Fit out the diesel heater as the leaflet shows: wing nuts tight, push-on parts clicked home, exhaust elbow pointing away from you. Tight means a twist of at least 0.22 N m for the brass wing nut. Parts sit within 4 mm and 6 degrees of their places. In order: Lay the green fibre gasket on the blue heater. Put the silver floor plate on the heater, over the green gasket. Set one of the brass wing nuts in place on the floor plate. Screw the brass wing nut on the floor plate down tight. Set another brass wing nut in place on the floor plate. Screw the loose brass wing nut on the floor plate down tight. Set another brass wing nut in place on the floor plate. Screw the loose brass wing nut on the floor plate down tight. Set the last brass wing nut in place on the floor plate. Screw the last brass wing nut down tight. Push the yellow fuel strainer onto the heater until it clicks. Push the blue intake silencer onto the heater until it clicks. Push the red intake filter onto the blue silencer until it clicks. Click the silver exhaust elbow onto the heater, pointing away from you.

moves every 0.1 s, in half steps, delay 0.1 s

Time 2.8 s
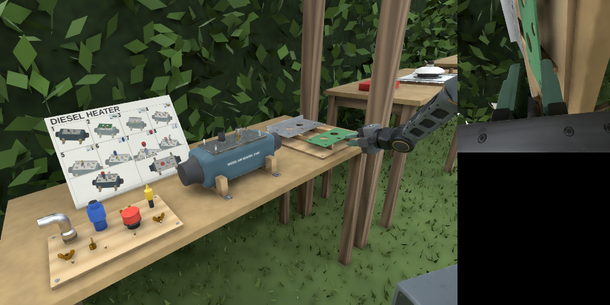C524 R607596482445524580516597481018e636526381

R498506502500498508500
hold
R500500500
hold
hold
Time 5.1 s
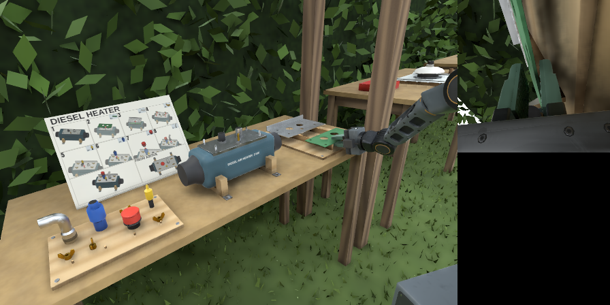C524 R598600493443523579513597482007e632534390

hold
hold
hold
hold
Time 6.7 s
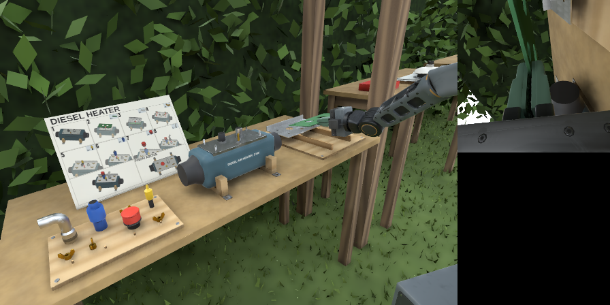C524 R574574481443517580510599486002e624521372

R394462445
R394462447504498504500
R394462447506498504500
R396464447506500504500
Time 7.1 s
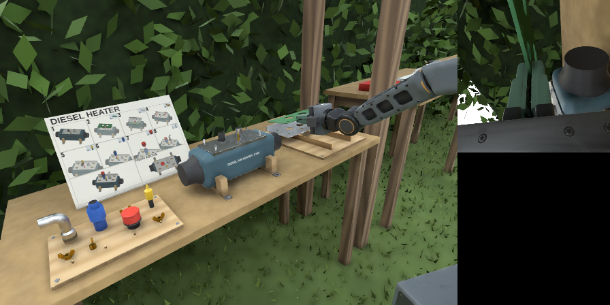C524 R551566469442513581507599490002e618519365

R396462445506500504500
R396462447504500504500
R396462447504500504500
R396464445506500504500
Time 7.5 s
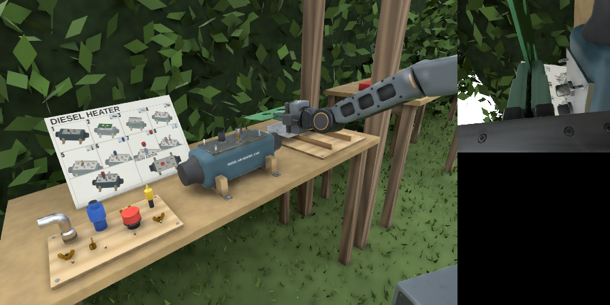C524 R529558458442508581505600493002e611520361

R394468445506500504500
R394478445504500502500
R398490447504500502500
R411512453506500504500
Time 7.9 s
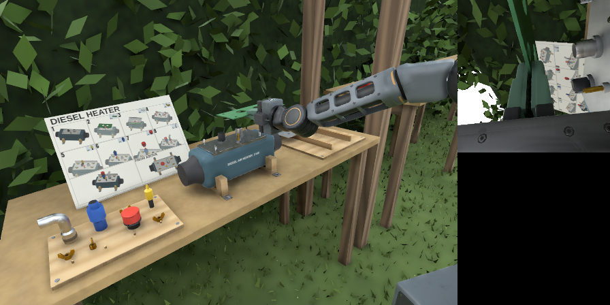C524 R507553447442504581503600497002e601524360

R427532462
R449548474504498504500
R469550483
R486542492502500502500
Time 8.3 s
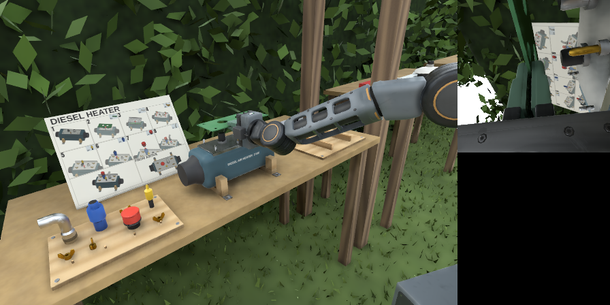C524 R495562440442501581500600499002e592530360

R496526498
R500512500
hold
hold
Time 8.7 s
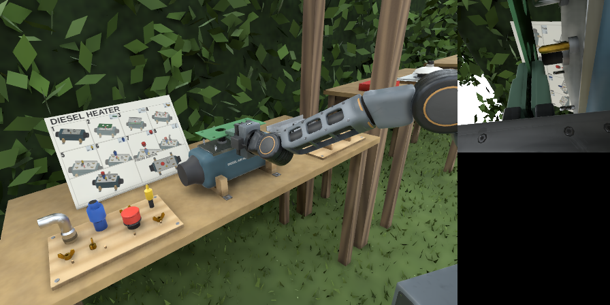C524 R494565440442500581500600500002e590531361

R502502500
R502506500
R502508498500498500500
R502510498498498498500
R502512500496500498500
